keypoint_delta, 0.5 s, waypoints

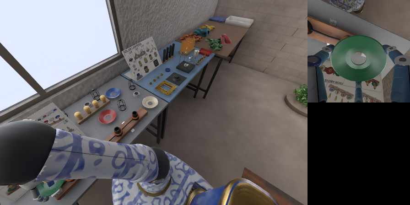R -467 650 97, -2 100 0, -74 -2 -67, 121, tips 0 -70 147, 59 33 147, -59 33 147. Base. Camera 1601, 0 76 65, 100 0 0

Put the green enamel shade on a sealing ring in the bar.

R533516531499499482507503519t500505501i492496501m509496501 B500500500
